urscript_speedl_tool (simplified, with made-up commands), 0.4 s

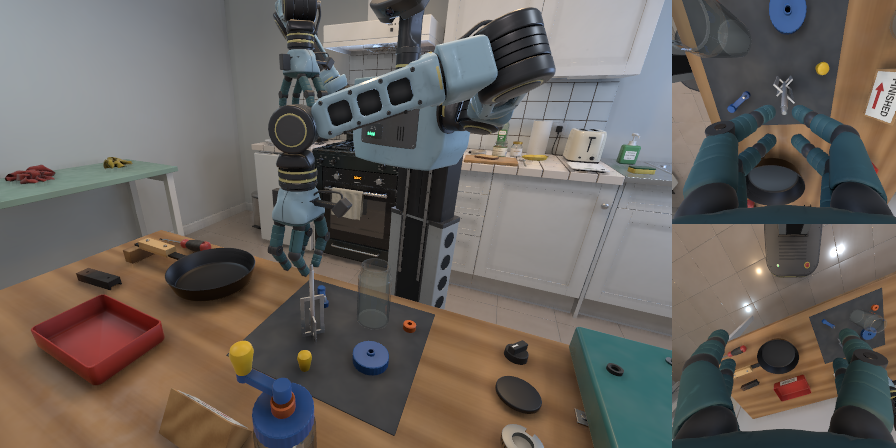R -79 33 785, 0 100 0, 64 0 -76, 112, tips 19 -66 131, 19 66 131, -19 66 131, -19 -66 131. L -58 260 473, 0 100 1, -50 1 -87, 16, tips 19 16 131, 19 -16 131, -19 -16 131, -19 16 131. Base. Camera 410, 0 37 93, 100 -1 0

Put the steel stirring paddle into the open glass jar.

right: speedl(in_tool([0.000, 0.001, 0.000, 0.00, 0.00, 0.00]), a=5)
right: rq_move(0)
right: set_thumb([0.000, 0.000, 0.000])
right: set_index([0.000, 0.000, 0.000])
right: set_middle([0.000, 0.000, 0.000])
right: set_ring([0.000, 0.000, 0.000])
left: speedl(in_tool([0.001, 0.000, 0.014, 0.00, 0.00, 0.00]), a=5)
left: rq_move(251)
left: set_thumb([0.000, -0.019, 0.000])
left: set_index([0.000, 0.017, 0.000])
left: set_middle([0.000, 0.017, 0.000])
left: set_ring([0.000, -0.017, 0.000])
set_base([0.000, 0.000, 0.000])
